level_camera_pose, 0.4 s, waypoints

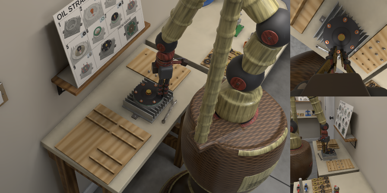R 104 1249 1078, 0 100 0, -17 0 99, 10. Camera 1329, 2 77 64, 100 -3 0
R526812520500600500483500599010

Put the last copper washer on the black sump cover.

R526812519500600500483500599025
